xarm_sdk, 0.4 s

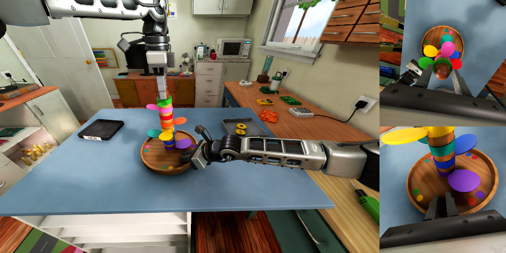R 462 83 31, 27 74 -62, 94 -34 0, 16. L 514 155 277, 0 0 -100, 97 25 0, 48. Base. Head 8 36. Camera 125 12 431, 80 11 -59, 14 -99 0
right.set_servo_cartesian([461.9, 82.9, 31.3, 179.9, -51.9, 70.1])
right.set_gripper_position(124)
left.set_servo_cartesian([513.8, 155.1, 276.6, 180.0, 0.2, 104.7])
left.set_gripper_position(368)
base.move(0.0, 0.0, 0.0)
head.move(8.0, 36.1)

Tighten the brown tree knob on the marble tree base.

right.set_servo_cartesian([460.8, 80.3, 18.6, 180.4, -50.0, 69.5])
left.set_servo_cartesian([514.7, 156.0, 276.3, 180.2, 0.1, 109.2])
left.set_gripper_position(198)
